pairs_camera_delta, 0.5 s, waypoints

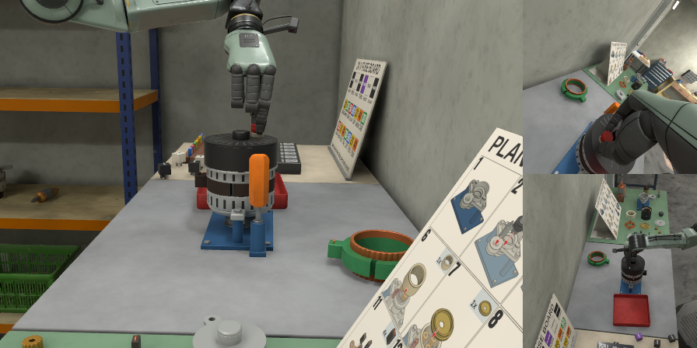R -6 -92 882, -2 97 25, 10 25 -96, 10, tips 19 35 149, 21 76 150, 8 53 89, -13 48 79. Base. Camera 323, 2 -97 -25

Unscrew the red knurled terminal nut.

position x=-1 y=+0 z=-1 rotation rx=+0.7 ry=-40.2 rz=-10.0 grip=-10 thumb thumb_x=+2 thumb_y=+17 thumb_z=-4 index index_x=+2 index_y=-13 index_z=-4 middle middle_x=+0 middle_y=+0 middle_z=-8 ring ring_x=+0 ring_y=+0 ring_z=-7 | base forward=+0 left=+0 turn_left=+0.0
